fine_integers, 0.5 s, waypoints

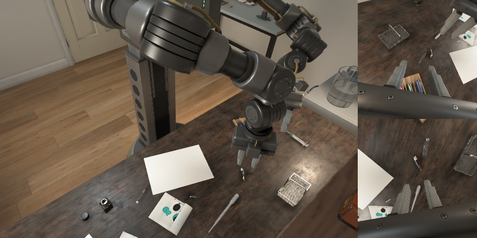R 564 -140 115, 0 0 -100, 82 58 0, 30. L 545 25 135, 35 -60 -72, -79 -60 11, 44. Base. Camera 746 -559 707, -54 46 -71, 65 76 0
56395,-13970,11532,14413,27850,-7,2996,54465,2532,13525,23341,-10886,8566,4357,0,0,0

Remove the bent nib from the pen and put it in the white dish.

55304,-10935,5932,11390,29278,-10,2996,55326,6005,13725,23338,-10990,8132,4357,-4,0,9
